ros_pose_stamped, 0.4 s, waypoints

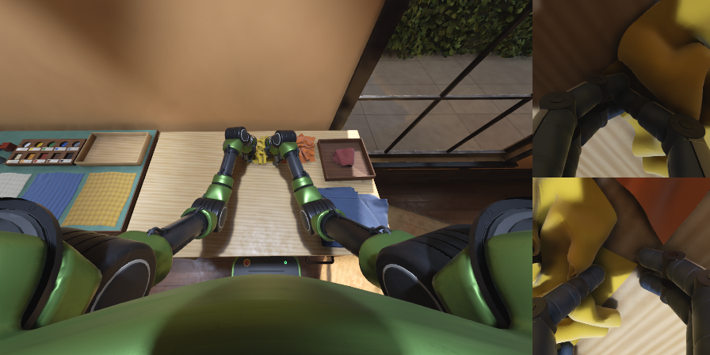R 637 -36 817, -2 -2 -100, -74 -67 3, 29, tips 0 -23 145, 12 23 147, -12 23 147. L 637 92 818, -8 6 -99, 74 -67 -10, 0, tips 0 1 144, 12 -2 146, -12 -1 147. Base. Head 0 62. Camera 99 0 1625, 47 0 -88, 0 -100 0
right_pose: {position: {x: 0.6372, y: -0.0363, z: 0.8175}, orientation: {x: 0.913, y: -0.408, z: -0.005, w: 0.012}}
right_gripper: {position: 0.0286}
right_thumb: {thumb_x: 0.0000, thumb_y: -0.0229, thumb_z: 0.1450}
right_index: {index_x: 0.0115, index_y: 0.0227, index_z: 0.1467}
right_middle: {middle_x: -0.0115, middle_y: 0.0228, middle_z: 0.1468}
left_pose: {position: {x: 0.6371, y: 0.0915, z: 0.8181}, orientation: {x: -0.912, y: -0.406, z: 0.022, w: 0.045}}
left_gripper: {position: 0.0000}
left_thumb: {thumb_x: 0.0000, thumb_y: 0.0015, thumb_z: 0.1441}
left_index: {index_x: 0.0115, index_y: -0.0018, index_z: 0.1457}
left_middle: {middle_x: -0.0115, middle_y: -0.0010, middle_z: 0.1466}
base: {forward: 0.0000, left: 0.0000, turn_left: 0.000}
head: {pan: -0.002, tilt: 1.082}

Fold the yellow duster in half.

right_pose: {position: {x: 0.6368, y: -0.0364, z: 0.8165}, orientation: {x: 0.913, y: -0.408, z: -0.005, w: 0.013}}
right_gripper: {position: 0.0316}
right_thumb: {thumb_x: 0.0000, thumb_y: -0.0259, thumb_z: 0.1460}
right_index: {index_x: 0.0115, index_y: 0.0231, index_z: 0.1468}
right_middle: {middle_x: -0.0115, middle_y: 0.0222, middle_z: 0.1462}
left_pose: {position: {x: 0.6313, y: 0.1000, z: 0.8338}, orientation: {x: -0.913, y: -0.407, z: 0.004, w: 0.010}}
left_thumb: {thumb_x: 0.0000, thumb_y: -0.0172, thumb_z: 0.1330}
left_index: {index_x: 0.0115, index_y: 0.0132, index_z: 0.1374}
left_middle: {middle_x: -0.0115, middle_y: 0.0165, middle_z: 0.1370}
base: {forward: 0.0000, left: 0.0001, turn_left: 0.000}
